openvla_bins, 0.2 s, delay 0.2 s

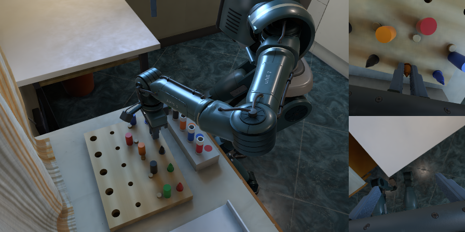R -79 -420 1070, -1 68 74, -7 -73 67, 110. L -63 53 883, 0 67 74, -43 -67 61, 13. Base. Camera 727, 1 -68 -74

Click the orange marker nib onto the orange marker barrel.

128 128 128 128 128 128 255 142 104 106 128 128 128 17 128 128 128
